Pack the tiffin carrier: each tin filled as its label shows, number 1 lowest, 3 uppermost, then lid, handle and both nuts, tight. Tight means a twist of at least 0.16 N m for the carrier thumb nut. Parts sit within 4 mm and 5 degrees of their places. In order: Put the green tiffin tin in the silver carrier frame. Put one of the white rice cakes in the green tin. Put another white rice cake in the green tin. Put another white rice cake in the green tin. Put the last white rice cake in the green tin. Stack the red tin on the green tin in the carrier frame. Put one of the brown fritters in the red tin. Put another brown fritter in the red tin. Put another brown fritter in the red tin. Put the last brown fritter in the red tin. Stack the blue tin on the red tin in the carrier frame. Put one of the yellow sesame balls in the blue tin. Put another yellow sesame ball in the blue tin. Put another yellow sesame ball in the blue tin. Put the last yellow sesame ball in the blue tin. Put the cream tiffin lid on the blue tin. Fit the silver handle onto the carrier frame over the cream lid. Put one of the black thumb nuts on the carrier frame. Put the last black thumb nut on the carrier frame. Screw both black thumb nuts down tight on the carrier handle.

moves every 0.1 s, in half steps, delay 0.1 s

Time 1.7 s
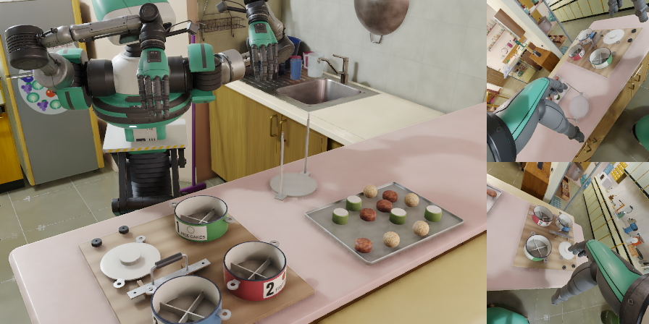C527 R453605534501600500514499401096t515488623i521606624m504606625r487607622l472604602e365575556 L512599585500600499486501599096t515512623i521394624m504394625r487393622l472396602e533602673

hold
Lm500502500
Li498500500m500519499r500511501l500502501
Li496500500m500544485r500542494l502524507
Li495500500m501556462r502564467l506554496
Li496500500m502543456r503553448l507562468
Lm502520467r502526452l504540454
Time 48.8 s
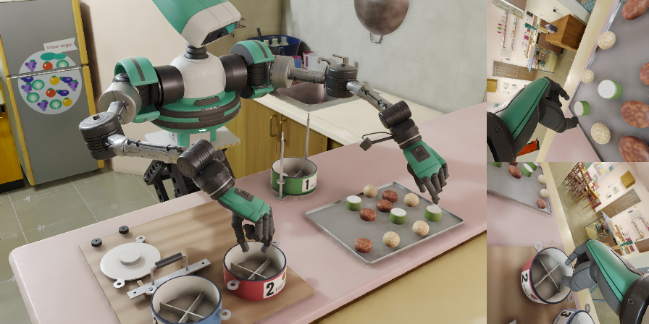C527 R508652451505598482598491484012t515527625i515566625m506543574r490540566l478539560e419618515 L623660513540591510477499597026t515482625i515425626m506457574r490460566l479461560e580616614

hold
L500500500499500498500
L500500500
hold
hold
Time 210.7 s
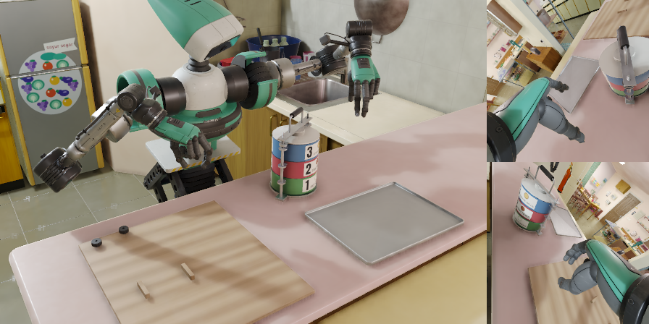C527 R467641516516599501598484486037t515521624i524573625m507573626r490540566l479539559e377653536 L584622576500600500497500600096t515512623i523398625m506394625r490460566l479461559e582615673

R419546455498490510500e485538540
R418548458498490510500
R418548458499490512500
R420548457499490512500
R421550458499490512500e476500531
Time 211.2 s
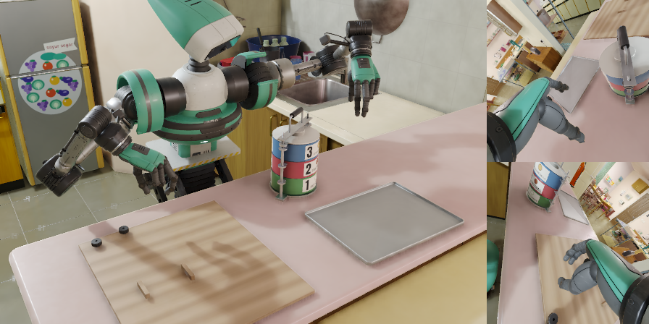C527 R447652506508600501600492495037t515521624i524573625m507573626r490540566l479539559e374661545 L584622576500600500497500600096t515512623i523398625m506394625r490460566l479461559e582615673

R425548461499490512500e473490526
R435542467498492510500e473484521
R450532475499494507500e477484517
R468520483498496505500e487488509
R482510492
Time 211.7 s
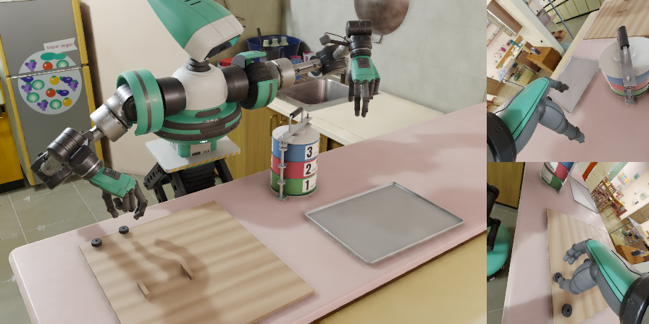C527 R429663496501600500600499503037t515521624i524573625m507573626r490540566l479539559e367659552 L584622576500600500497500600096t515512623i523398625m506394625r490460566l479461559e582615673

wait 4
R500500500
hold
hold
hold
R500522500
R498542501500498500500
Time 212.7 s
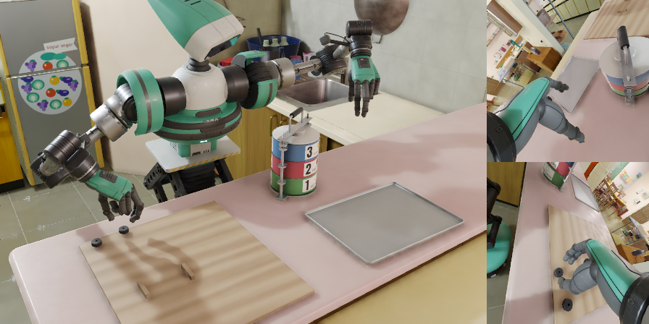C527 R428663496500600500600500503037t515521624i524573625m507573626r490540566l479539559e367659552 L584622576500600500497500600096t515512623i523398625m506394625r490460566l479461559e582615673

R498542501
R500530500
R500516500
hold
hold
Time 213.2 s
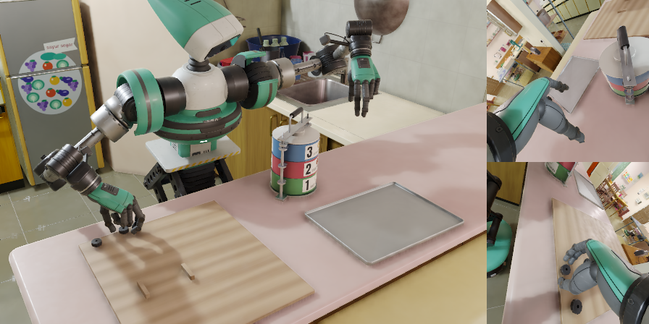C527 R428672496500600500600500504037t515521624i524573625m507573626r490540566l479539559e368663555 L584622576500600500497500600096t515512623i523398625m506394625r490460566l479461559e582615673

hold
hold
Rt500505500i500496500m500494499
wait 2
Rt500504500i500496500m500495500
Rt500503500
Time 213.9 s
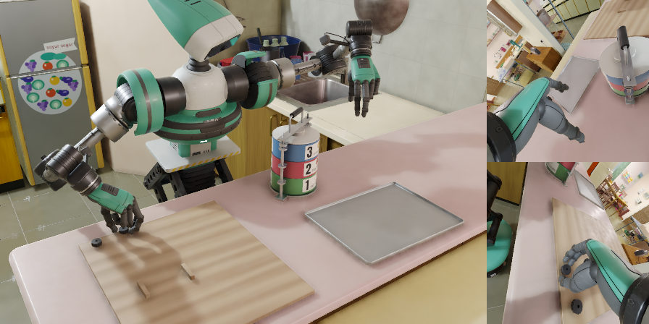C527 R428672496500600500600500504027t515526624i524568625m507567625r490540566l479539559e368663555 L584622576500600500497500600096t515512623i523398625m506394625r490460566l479461559e582615673

Rt500503500i500496500m500496500
Rt500504500i500496500m500495500
Rm500498500
Rt500499500i500496500m500501500
Ri500496501
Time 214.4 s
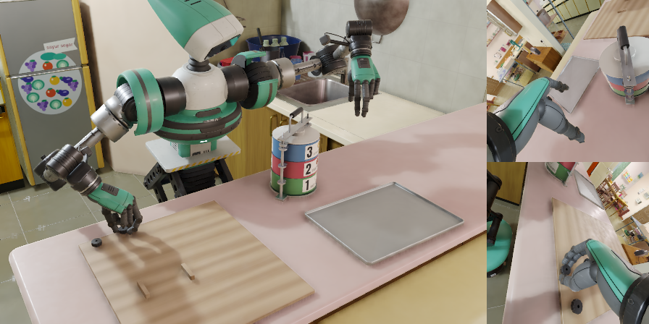C527 R428672496500600500600500504020t515528625i524563625m507564626r490540566l479539559e368663555 L584622576500600500497500600096t515512623i523398625m506394625r490460566l479461559e582615673

hold
Rt500507498i500500499m499497499r500500499
Rt501513497i499499498m499494498r500500497l500500498
Rt501509498i499500499m500496499
R500488500i499497499m500496499r500500497l500500497
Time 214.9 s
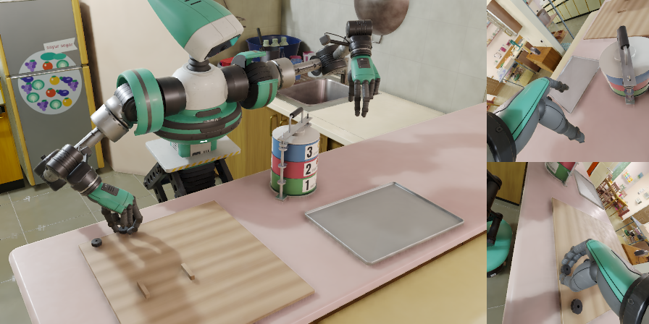C527 R428672496500600500600500504018t516530624i523563625m506564625r490540564l479539558e368663555 L584622576500600500497500600096t515512623i523398625m506394625r490460566l479461559e582615673

R500470500t500507499i499496499m500495499r500500497
R500462500t500509498i500495498m500494498r500500497l501501498
R500468500r500500497l501501498
R500480500i500496499r500500497l501501498
R499490498l500500498
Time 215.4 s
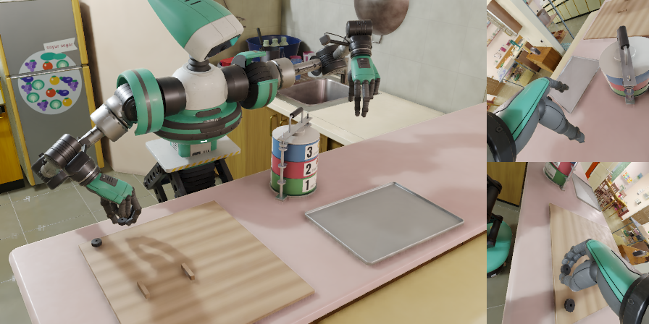C527 R428665496500600500600500504018t516530624i524562625m506563625r490540561l479540555e367660553 L584622576500600500497500600096t515512623i523398625m506394625r490460566l479461559e582615673

Rr500501497l500500498
hold
Rl500501498
hold
Rr500501499
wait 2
R525488521500498500500r499501499
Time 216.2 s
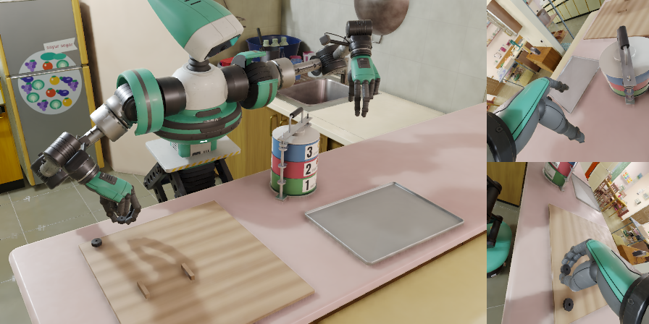C527 R428664496500600500600500504018t516530624i524562625m506563625r490541557l478541551e367660552 L584622576500600500497500600096t515512623i523398625m506394625r490460566l479461559e582615673

R550474543500494500500
R570466558498490501500
R578464565498488501500
R580462568499488498500t500511497i499495499m499494498r500501500e498466471
R582460567501490497500t500513496i499495498m499493497e496446463
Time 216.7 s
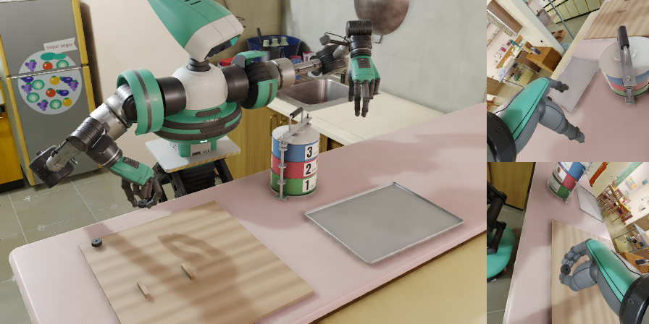C527 R444657509499600499599501511018t516530624i524562625m506563625r490542556l478541551e368654547 L584622576500600500497500600096t515512623i523398625m506394625r490460566l479461559e582615673

R582462567499490498500i499494498
R580464564499490498500t500514496m500492497
R565470554501492497500
R549478540501494497500e513454473
R542482532501494497500e539514463
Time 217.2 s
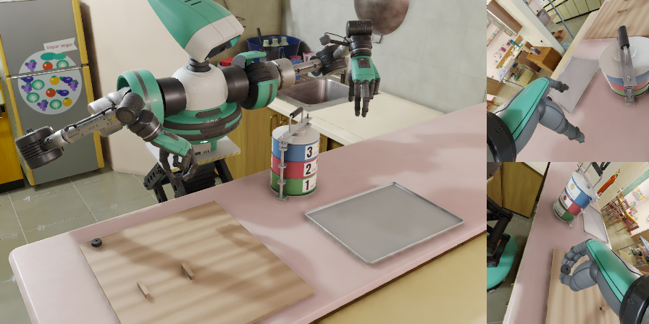C527 R462649524499600498598501520017t515530624i524562625m506563625r490543556l478541551e366635539 L584622576500600500497500600096t515512623i523398625m506394625r490460566l479461559e582615673

R547480532501494497500t500511497m500493497
R563476546499492498500t500509498i499496499m500494498
R580470559499490498500
R585468566497488499500e620508436
R585468566497488499500e621492446
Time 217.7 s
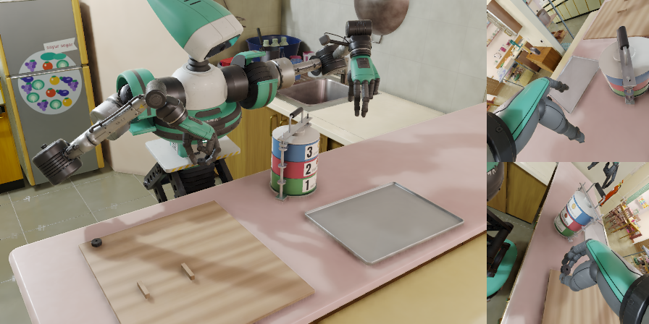C527 R477643536500600498596500526018t515530624i524562625m506563625r490543556l478541551e386642525 L584622576500600500497500600096t515512623i523398625m506394625r490460566l479461559e582615673

R585468566499490498500e622486457
R585468566499490498500t501512497i499495499m500493497
R582470565499490498500t501513496i499494498
R585468566498488496500t501514496m500492497
R585468566500488496500
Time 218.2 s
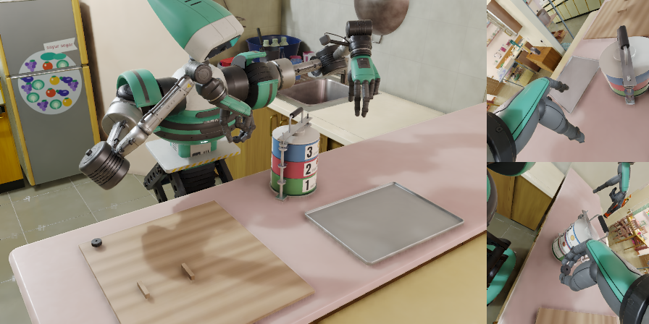C527 R500635553500600496593501536017t515530624i524562625m506563625r490543556l478541551e420637514 L584622576500600500497500600096t515512623i523398625m506394625r490460566l479461559e582615673

R585470566501490497500
R586470563499490498500
R587468560498488496500
R591466551500488496500e581448532
R595466537501488497500
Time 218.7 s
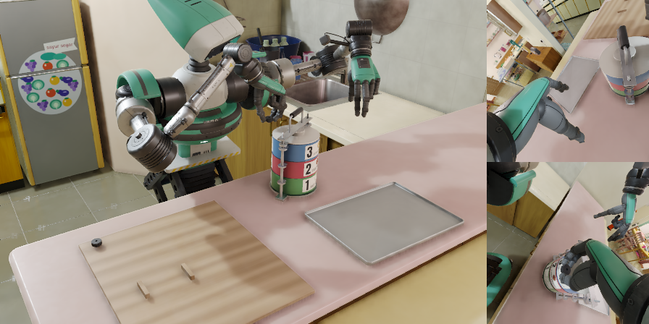C527 R524627571501600495589501546017t515530624i524562625m506563625r490543556l478541551e449627518 L584622576500600500497500600096t515512623i523398625m506394625r490460566l479461559e582615673

R595468520501490497500
R589472505500490496500
R570478494500492496500
R547484491e518476517
R522490490e506482506
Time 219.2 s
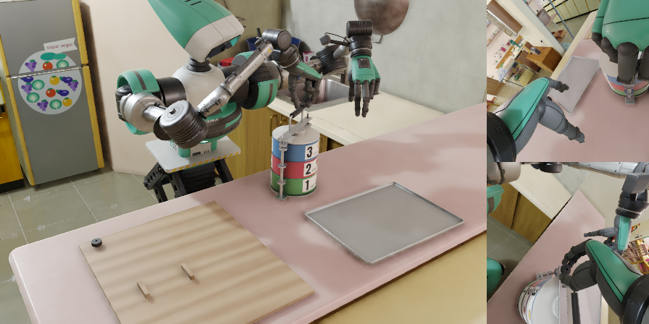C527 R547619576502600494584501554017t515530624i524562625m506563625r490543556l478541551e466616528 L585622576500600500497500600096t515512623i523398625m506394625r490460566l479461559e582615673

Re500494500
Rt500511497i499495499m499493497
Rt500509498i499496499m500494498
hold
hold
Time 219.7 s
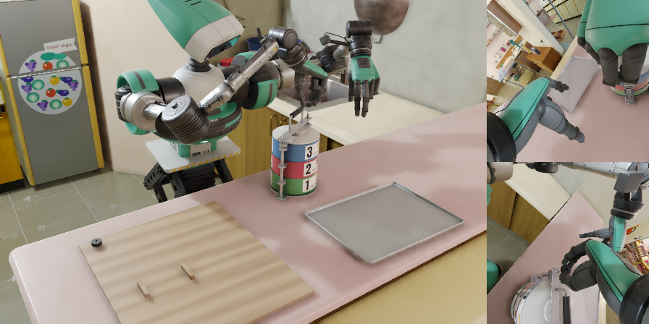C527 R550618575503600494584500555017t515530624i524562625m506563625r490543556l478541551e467614529 L584622576500600500497500600096t515512623i523398625m506394625r490460566l479461559e582615673

R500498500500498500500
hold
hold
R498510501
R498522501
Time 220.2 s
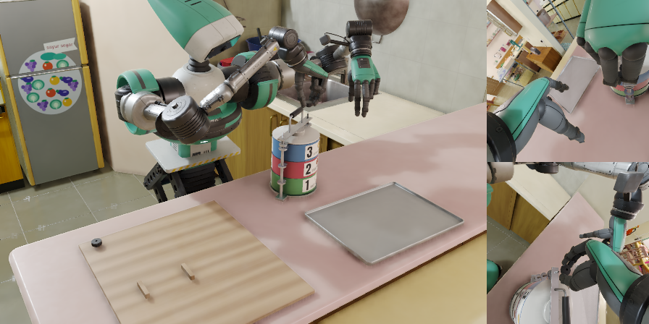C527 R550618575504600494583500555018t515529624i524562625m507563625r490543556l478541551e467615529 L584622576500600500497500600096t515512623i523398625m506394625r490460566l479461559e582615673

R497524499501500502500
R498518501
R500512500
R502506499
R504504498
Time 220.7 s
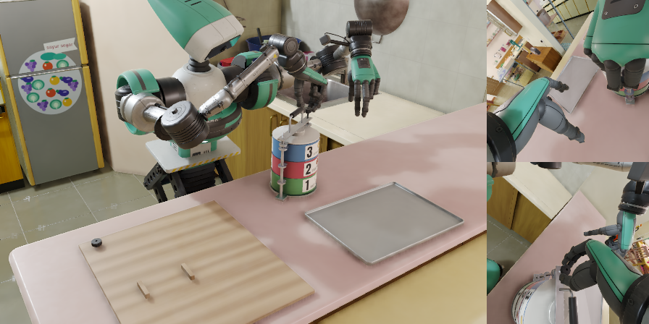C527 R550623575503600495583501555018t515529625i524562625m507563625r490543556l478541551e466617528 L584622576500600500497500600096t515512623i523398625m506394625r490460566l479461559e582615673

R504506500
R500506500
R498506501
hold
hold
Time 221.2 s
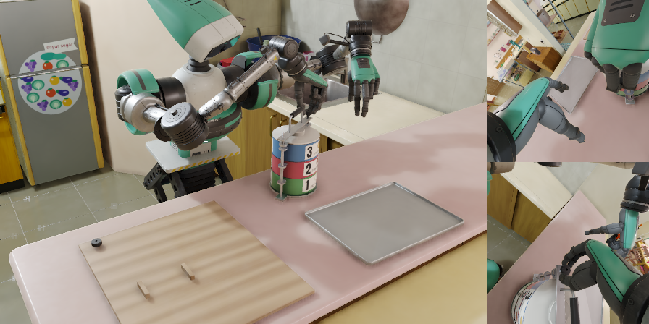C527 R550625575503600494583501555018t515529625i523561625m507562625r490543556l478541551e466618528 L584622576500600500497500600096t515512623i523398625m506394625r490460566l479461559e582615673

hold
hold
hold
R500504500
R500508500
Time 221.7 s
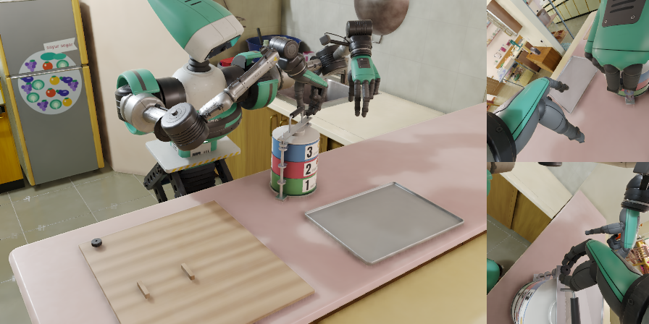C527 R550625575503600494583501555018t515529625i523561625m507562625r490543556l478541551e466619528 L584622576500600500497500600096t515512623i523398625m506394625r490460566l479461559e582615673

R498510501
R498508501500502500500t501511497i500497499
R500504500500516500500
R500504500500530500500t501512497m499494497
R500504500500536500500t501513496i499496499m499493497
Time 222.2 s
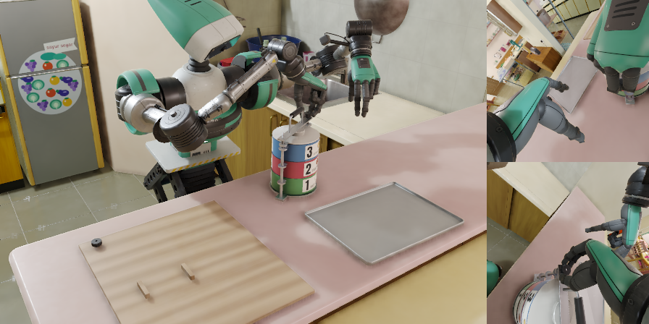C527 R550627575502600494589500546018t515529624i524561625m507562625r490543556l478541551e465619527 L584622576500600500497500600096t515512623i523398625m506394625r490460566l479461559e582615673

R500504500500538500500t501515496i499495499m499492497
R500502500500538500500
R500502500498538501500m500492497e499476503
R502504499498538501500t502514496
R502504499500540500500
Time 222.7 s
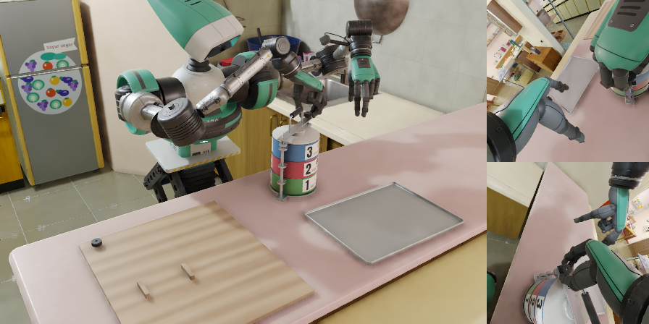C527 R550627575500600494599500513017t515530624i524561625m506562625r490543556l478541551e465614527 L584622576500600500497500600096t515512623i523398625m506394625r490460566l479461559e582615673

R500502500500540500500
R500504500498536501500
R500504500498522501500
hold
hold
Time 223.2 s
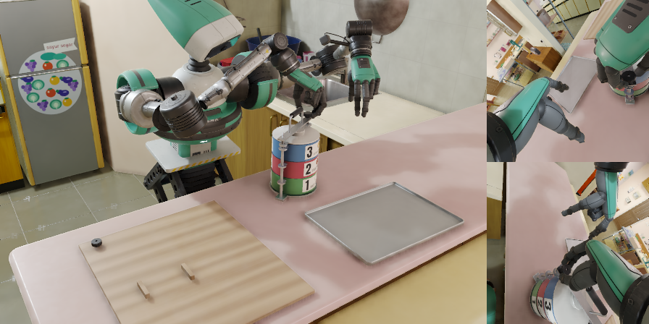C527 R550627575499600494599500489017t516530624i524561625m506563625r490543556l478541551e466610529 L584622576500600500497500600096t515512623i523398625m506394625r490460566l479461559e582615673

hold
hold
hold
Re511526503
R500502500e524550510
Re529562516
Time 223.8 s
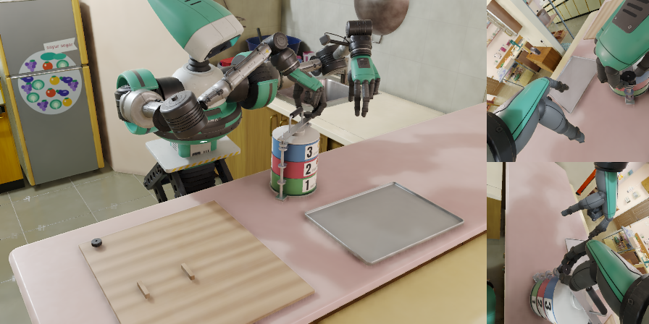C527 R550627575499600494599500489017t516530624i524561625m506563625r490543556l478541551e467612529 L584622576500600500497500600096t515512623i523398625m506394625r490460566l479461559e582615673

Re530564522
Re528562526
Re520544521
hold
hold
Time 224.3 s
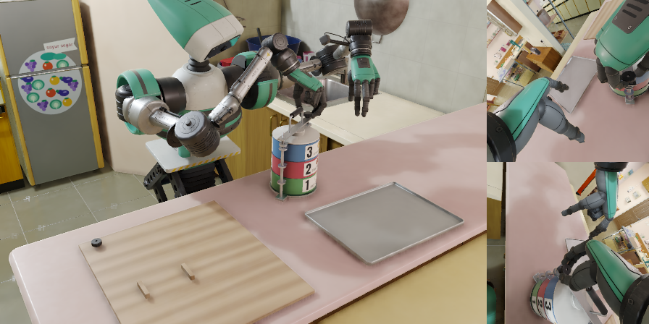C527 R550627575499600494599500488017t516530624i524561625m506562625r490543556l478541551e474627535 L584622576500600500497500600096t515512623i523398625m506394625r490460566l479461559e582615673

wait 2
Rt500508498i499497499m500495498
Rt500501500i500499500m500499500
Rt500499500i500501500m500501500
Rt500499500i500502500m500502500
Rt500498500i500503500m500502500
Rt500498500i500503500m500503500
Rt500495500i500506500m500505500r500499502l500499502
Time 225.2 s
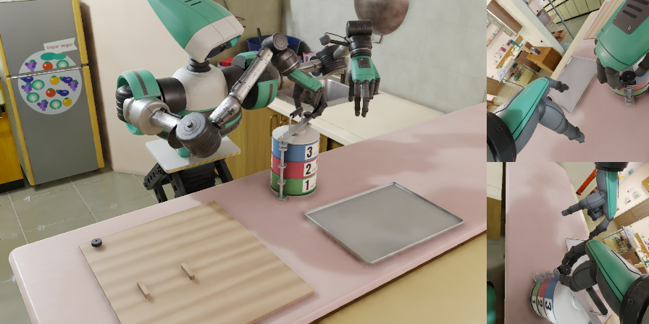C527 R550627575499600494599501488021t515528625i524564625m506565625r490543556l478541551e474627535 L584622576500600500497500600096t515512623i523398625m506394625r490460566l479461559e582615673

Rt500496500r500497504l501497503
Rt500498500r500498506l500498505
Rr500499503
R499488498r500500502l500500502
R502458490r500500502l501500502e494454494
